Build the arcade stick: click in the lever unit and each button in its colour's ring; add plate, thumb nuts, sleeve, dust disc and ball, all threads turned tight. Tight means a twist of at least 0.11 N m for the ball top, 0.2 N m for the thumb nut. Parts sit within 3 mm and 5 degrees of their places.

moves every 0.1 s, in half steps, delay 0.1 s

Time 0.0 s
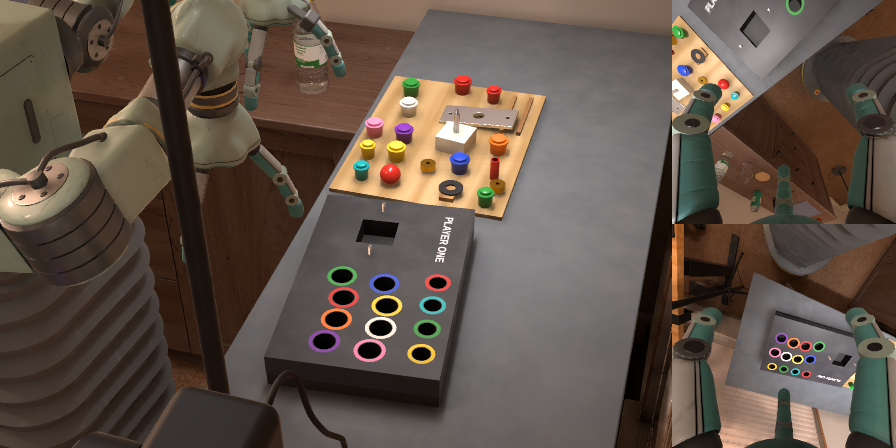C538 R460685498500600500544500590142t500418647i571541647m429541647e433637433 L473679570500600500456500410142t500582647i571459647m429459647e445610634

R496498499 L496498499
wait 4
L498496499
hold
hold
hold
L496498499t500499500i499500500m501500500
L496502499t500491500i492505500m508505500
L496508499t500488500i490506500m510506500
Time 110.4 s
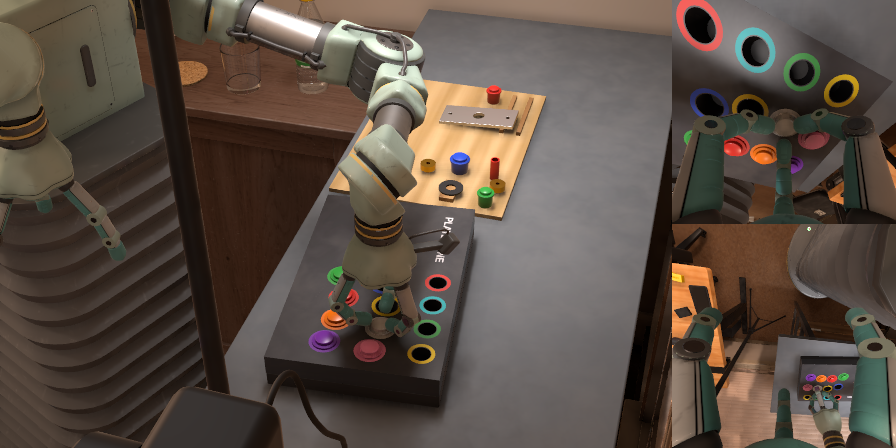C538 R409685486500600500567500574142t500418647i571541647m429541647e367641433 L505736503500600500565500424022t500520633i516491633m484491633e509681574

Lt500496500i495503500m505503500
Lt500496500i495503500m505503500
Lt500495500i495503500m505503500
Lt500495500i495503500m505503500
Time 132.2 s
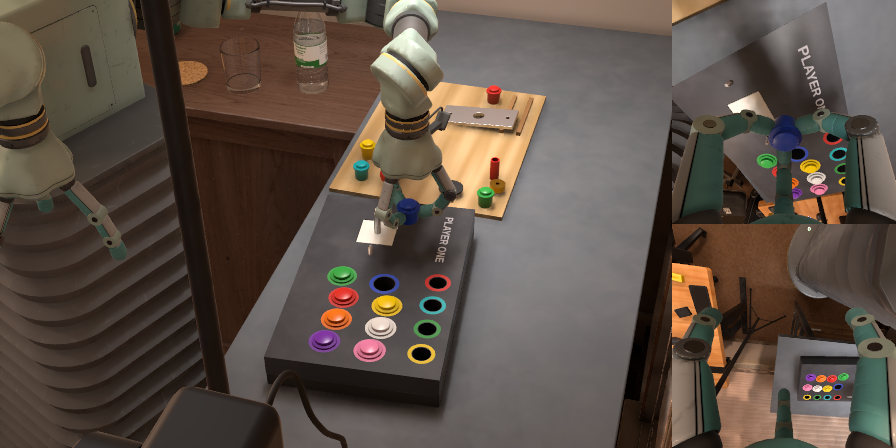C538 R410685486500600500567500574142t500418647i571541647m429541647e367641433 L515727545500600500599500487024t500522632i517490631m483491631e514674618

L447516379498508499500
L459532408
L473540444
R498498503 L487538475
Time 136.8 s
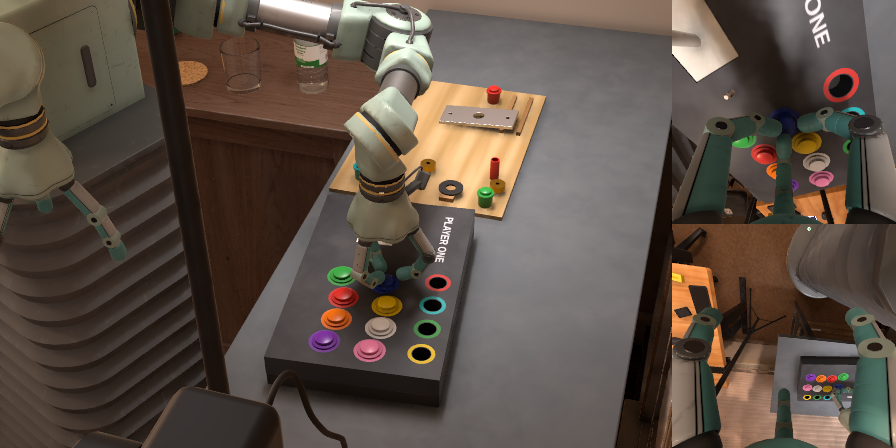C538 R410685486500600500567500574142t500418647i571541647m429541647e367641433 L507736525500600500599500484015t500525632i510495633m491495633e513681595

L498518503i495502500m504502500
L498528503t500494499i497502497m503502497
L498536503t500486494i488507489m512507489
L500538503t500479488i479511479m521511479
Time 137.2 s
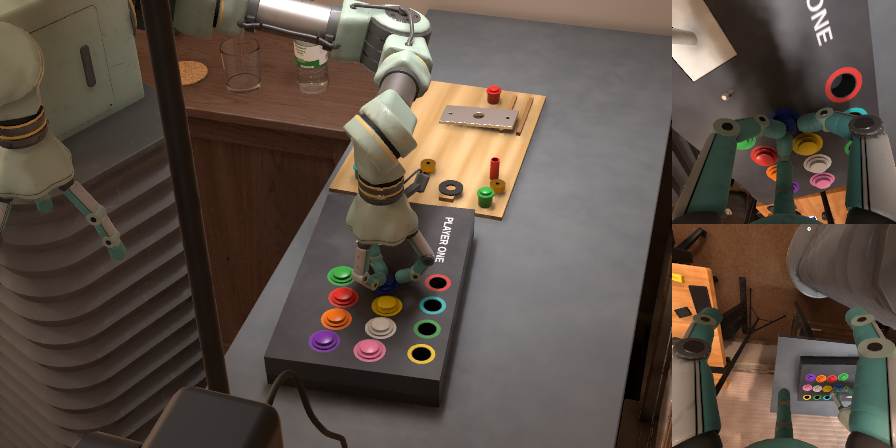C538 R409685486500600500567500574142t500418647i571541647m429541647e367641433 L506737525500600499599500484010t500524632i507498632m493497632e513682595

Lt500479486i475512475m525512475
L498528503503502502500t500484490i478508482m522509482
Lt500489494i479506485m521506485
Lt500488494i478506484m521507484
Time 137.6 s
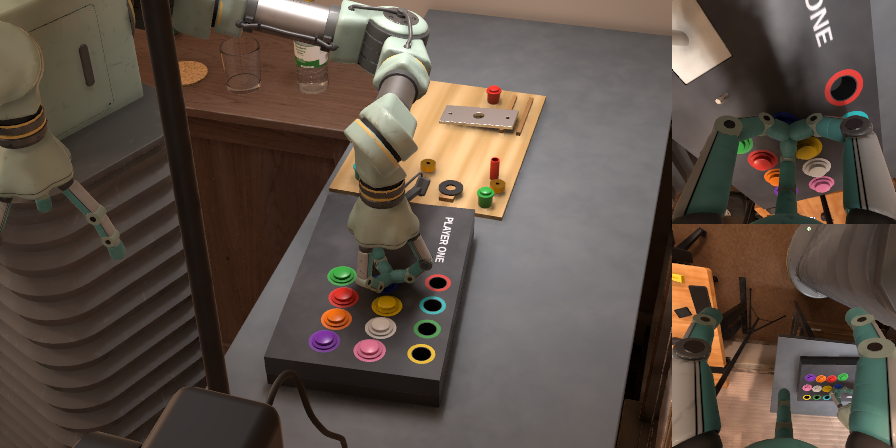C538 R409685486500600500567500574142t500418647i571541647m429541647e367641433 L507739525501600499599499484002t500514627i506503627m494502627e513683595

Lt500498505i498495505m502496505
Li497495505
L494524505t500507505i512487505m485488505
L494512505t500514504i522484504m477483504
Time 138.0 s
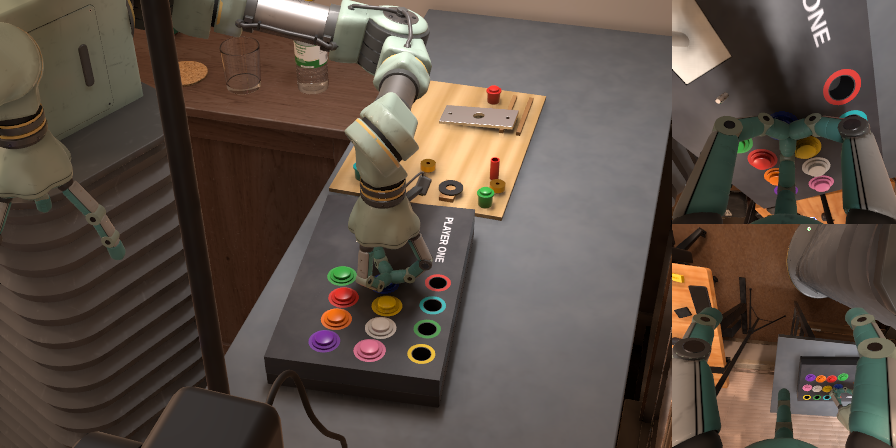C538 R409685486500600500567500574142t500418647i571541647m429541647e367641433 L507738525501600499599499483000t500513630i506502629m495501629e513683595

L491504506t500515504i523482504m474480503
L494498505t500515505i522483505m477482504
Lt500505500i515488504m491493502
Li500499501m503502501
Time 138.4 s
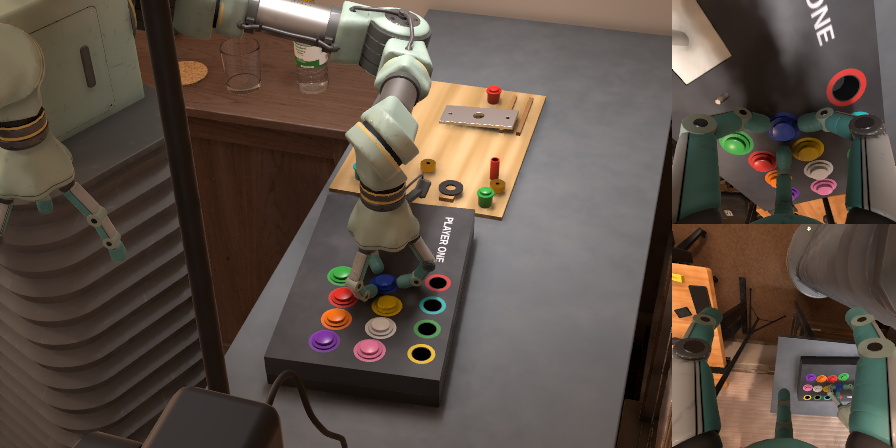C538 R410685486500600500567500574142t500418647i571541647m429541647e367641433 L507739525500600500599500483043t500526633i526485632m472483632e513683595

Lt500499499i494504500m507506500
Lt500498500i493506500m507505500
Li495504500
Lt500499500
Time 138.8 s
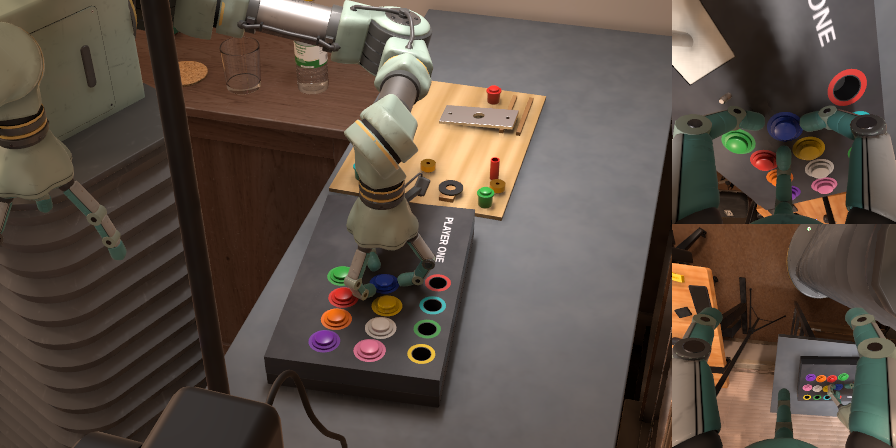C538 R409685486500600500567500574142t500418647i571541647m429541647e367641433 L506739525500600500599500483041t500527632i525485633m475486633e513683595

L499496502t500496500i497502500m503502500
L499488502t500495500i496503500m504503500
L499478502t500496500i496503500m504503500
L499478502t500497500i495502500m504502500
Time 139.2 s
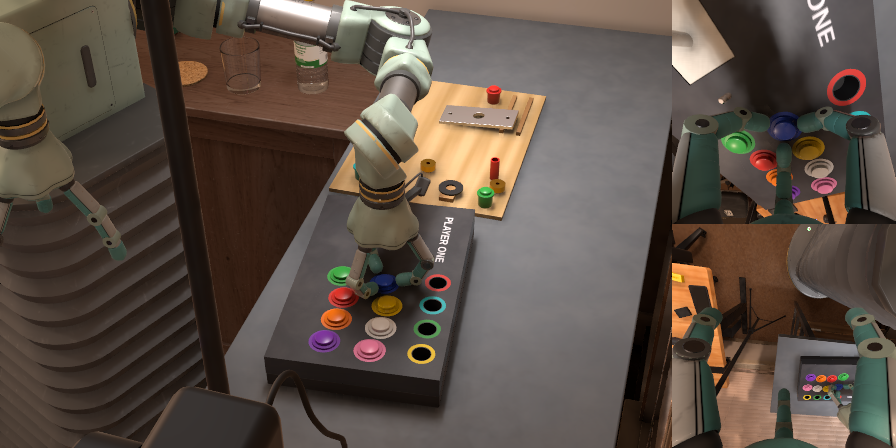C538 R410685486500600500567500574142t500418647i571541647m429541647e367641433 L507738525500600500599500483033t500524633i522488633m479488633e513683595

Lt500497500i495502500m505502500
Lt500497500i495502500m505502500
Lt500497500i496503500m504503500
Lt500496500i496503500m504503500
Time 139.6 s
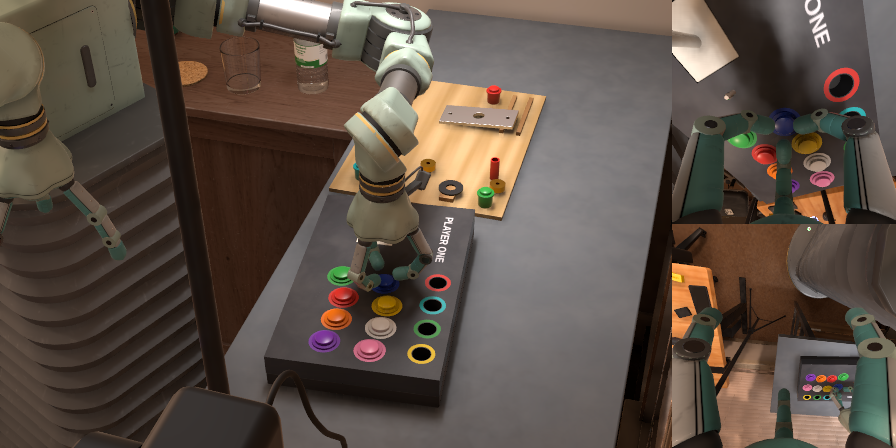C538 R409685486500600500567500574142t500418647i571541647m429541647e367641433 L507736525500600500599500483022t500520633i516490633m484490633e513681595

Lt500496500i496503500m504503500
Lt500496500i495503500m505502500
Lt500496500i495503500m505502500
Lt500495500i495503500m505502500
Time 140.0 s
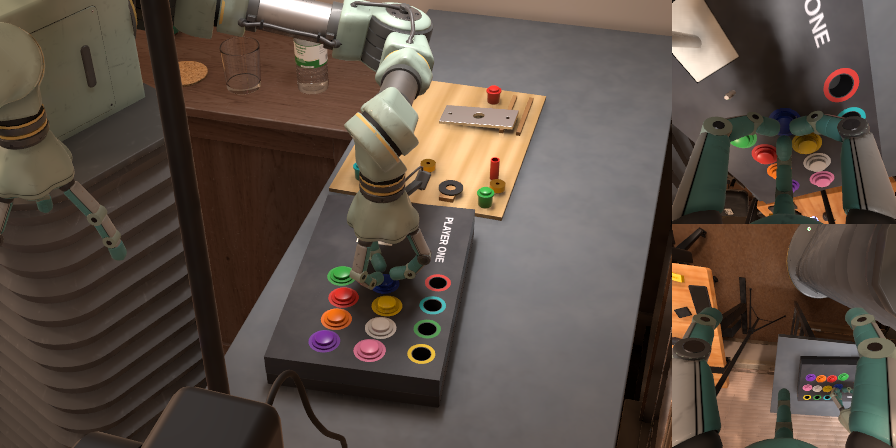C538 R410685486500600500567500574142t500418647i571541647m429541647e367641433 L507736525500600500599500483012t500515633i511494633m489494633e513681595

Lt500495500i495503500m505503500
L497500500t500495500i495503500m505503500
L497502500t500495500
L497510500t500495500i497501499
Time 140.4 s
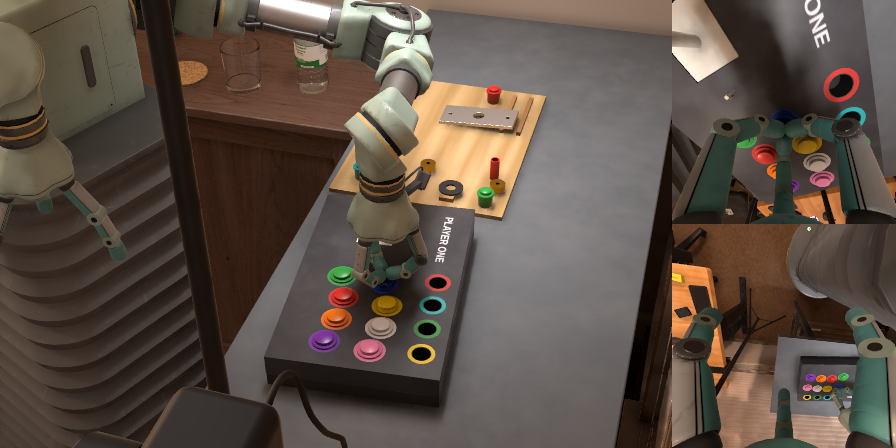C538 R410685486500600500567500574142t500418647i571541647m429541647e367641433 L507736525500600500599500483001t500510633i507497634m493496634e513681595

L499518502t500497498i495502497m504503497
L499528502t500497497i494503496m506503496
L499538502
L500538503m506503497
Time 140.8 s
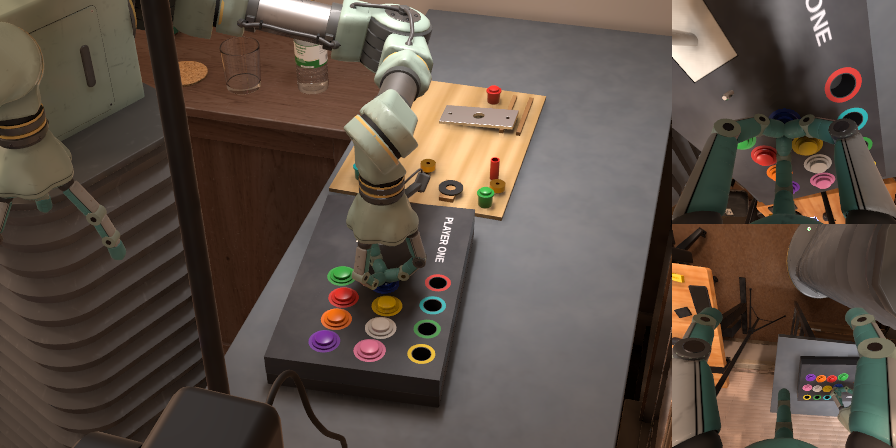C538 R409685486500600500567500574142t500418647i571541647m429541647e367641433 L506737525500600500599500483000t500508633i507497633m494496633e513682595

L500538503t500490493i484508489m515508489
Lt500482487i475513478m524513478
Lt500478482i470515468m529516468
hold
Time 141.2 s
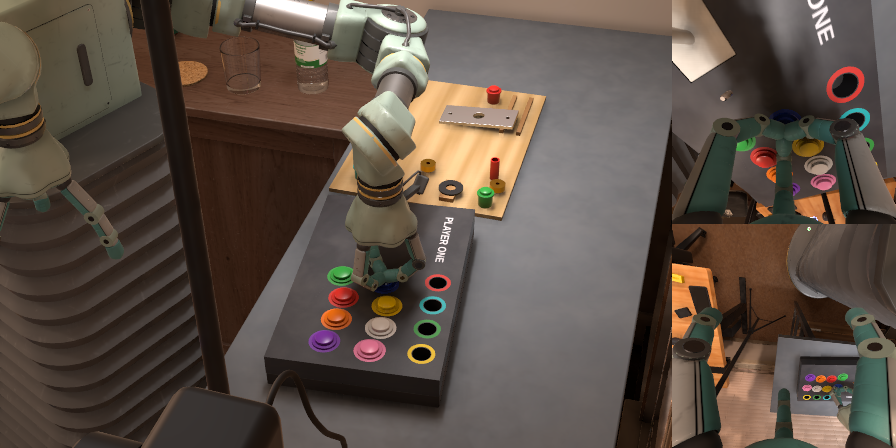C538 R409685486500600500567500574142t500418647i571541647m429541647e367641433 L506738525501600499599499483000t500507630i506498631m495497631e513683595

Lm527517470
L499522504t500482485i473515473m525515473
L499502504t500496494i488506488m510507488
L501482506t500515501i510494500m489494500
L503464510t500524504i519488502m479488502
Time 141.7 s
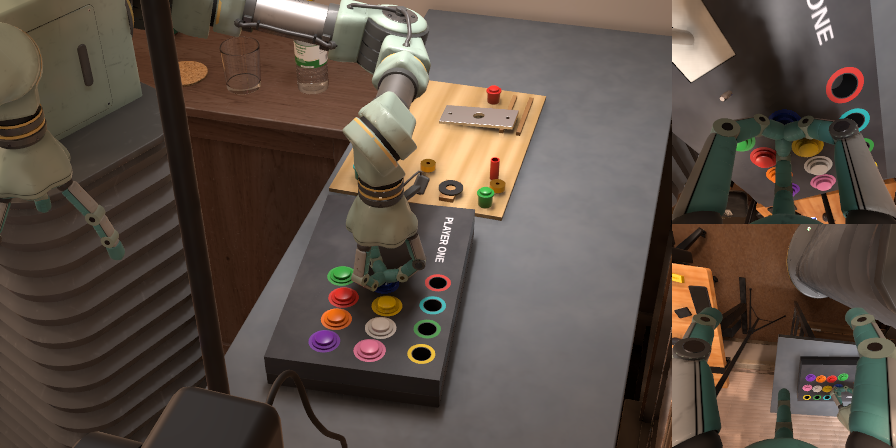C538 R409685486500600500567500574142t500418647i571541647m429541647e367641433 L506738525500600500599500483000t500506630i506497631m495497631e513682595

L510446530498504499500i519488503
L519436565498510499500
L532444600500514500500t500504500i506496501
L545456625500518500500
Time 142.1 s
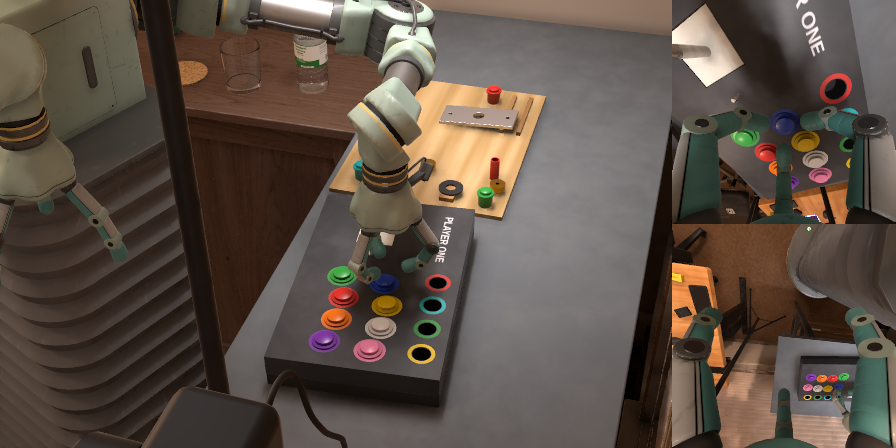C538 R410685485500600500567500574142t500418647i571541647m429541647e367641433 L508732528500600500598500481040t500529634i524487632m476486632e514678599

L552474636500520500500t500500499
L556486641500520500500
L556494641500520500500
L553498644502520501500
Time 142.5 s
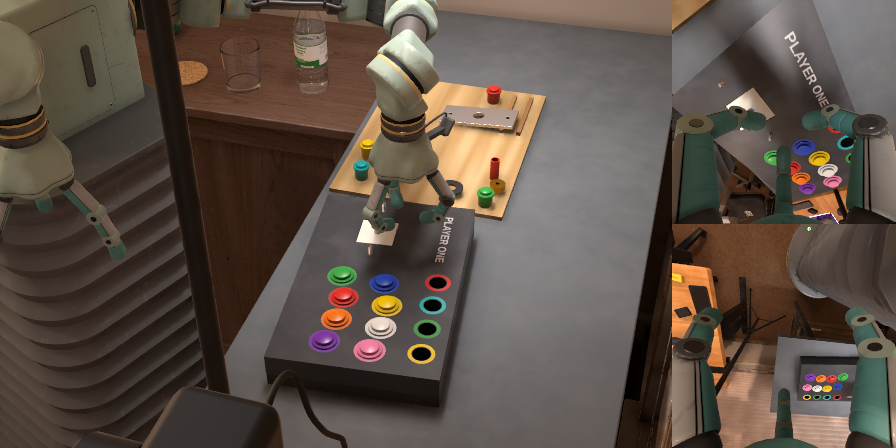C538 R409685486500600500567500574142t500418647i571541647m429541647e367641433 L516727548501600500596499471044t500530633i526485633m474485633e514672619

L552502643500522500500
L552504643500522500500
L552508643500522500500
L553510641500520500500
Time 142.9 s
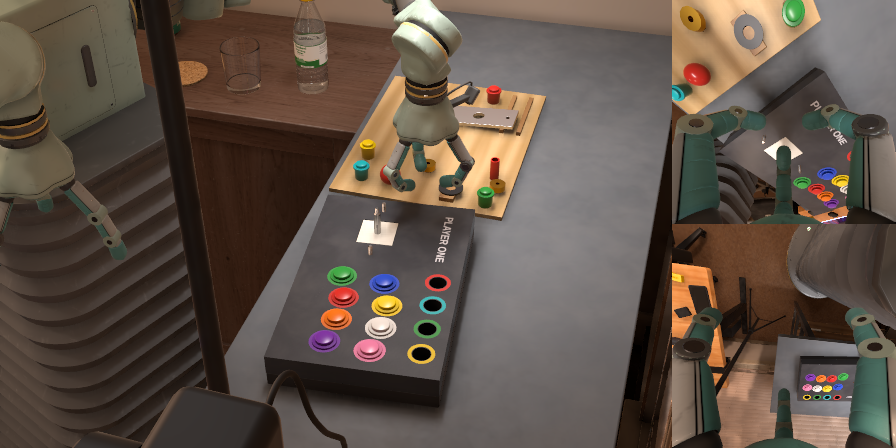C538 R410685486500600500567500574142t500418647i571541647m429541647e367641433 L525727571500600500592500460044t500530633i526485633m474485633e507668640

L554510643501520498500
L553512641501520498500
L553512641501520498500
L553512641500520500500
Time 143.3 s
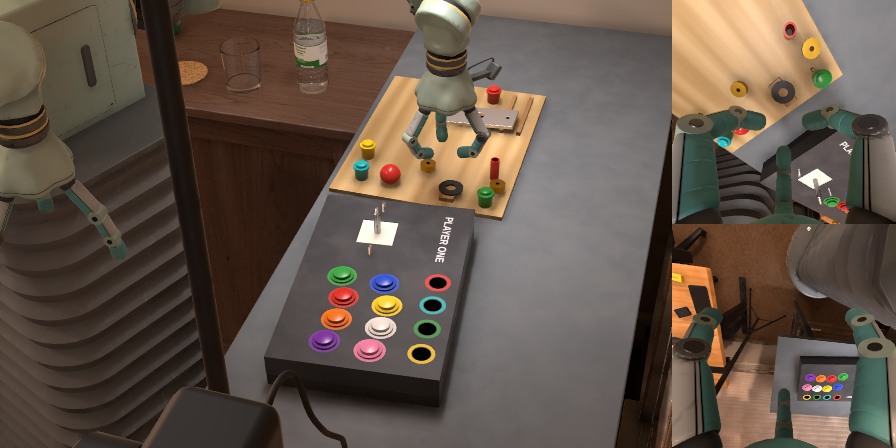C538 R410685486500600500567500574142t500418647i571541647m429541647e367641433 L534729594500600500587500450044t500530633i526485633m474485633e499665655

L553512641500520500500
L552512643500522500500
L552512643501522498500
L553514641501522498500
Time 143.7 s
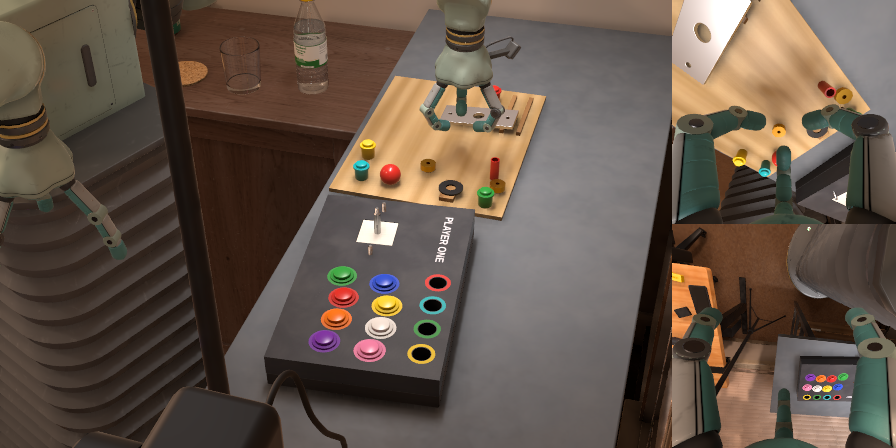C538 R410685486500600500567500574142t500418647i571541647m429541647e367641433 L543732616500600500581500441044t500530633i526485633m474485633e492661664

L553514641501520498500
L553516641501520498500
L551518640501520498500
L551520637501520498500
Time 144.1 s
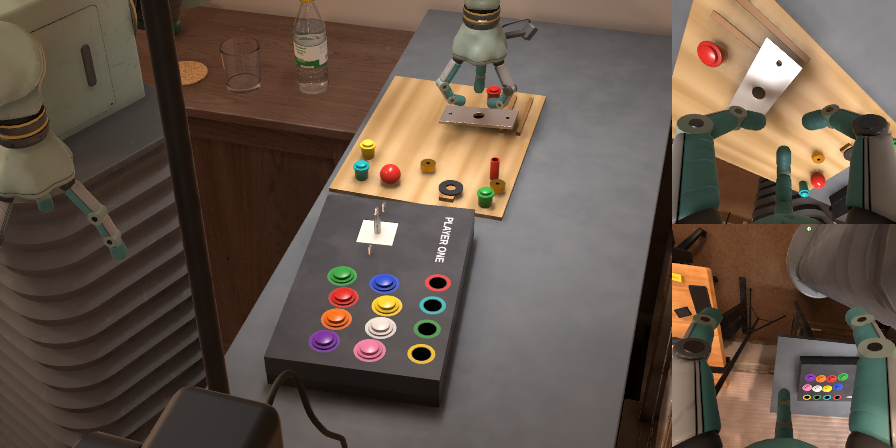C538 R410685486500600500567500574142t500418647i571541647m429541647e367641433 L551735639500600500574500432044t500530633i526485633m474485633e489660667

L546524621501518498500
L533526591501514498500
L519524557501510498500
L508516529
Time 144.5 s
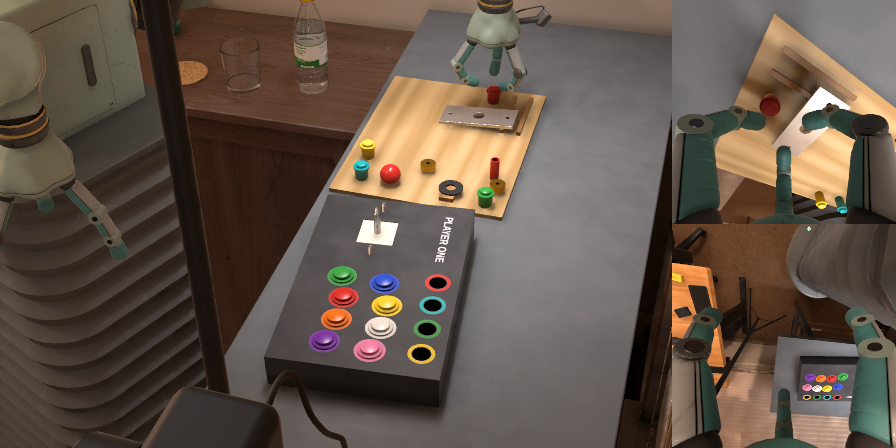C538 R410685486500600500567500574142t500418647i571541647m429541647e367641433 L559738657500600500567500426044t500530633i526485633m474485633e491662665

L501506511
hold
hold
L497496500500500500500
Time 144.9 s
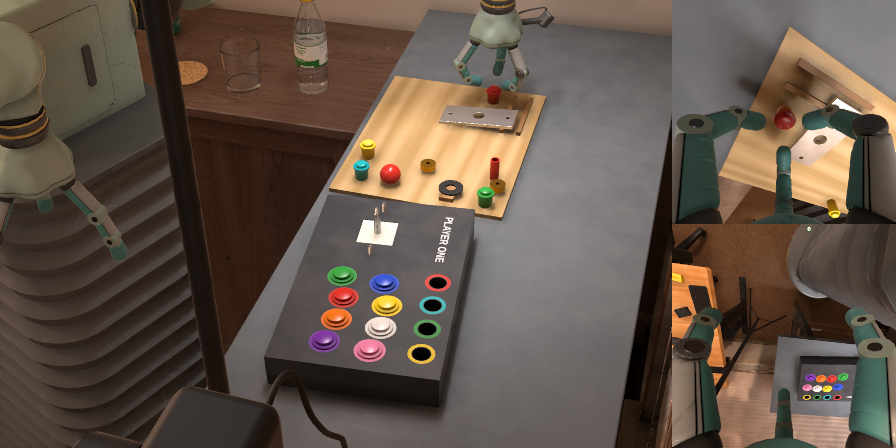C538 R410685486500600500567500574142t500418647i571541647m429541647e367641433 L561741662500600500565500424044t500530633i526485633m474485633e492663664

hold
hold
L497496498
L497498498t500495500i497502500m503502500
L497512500t500494500i496503500m504503500
